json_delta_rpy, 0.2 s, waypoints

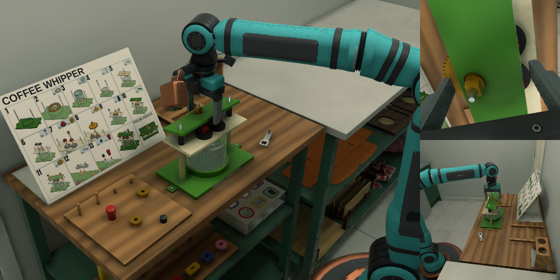R 534 335 181, 0 0 -100, -98 -20 0, 88. Base. Camera -349 951 847, 66 -48 -58, -58 -81 0

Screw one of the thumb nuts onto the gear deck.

{"arm": {"position": {"x": 0.5, "y": 0.2, "z": 22.6}}}
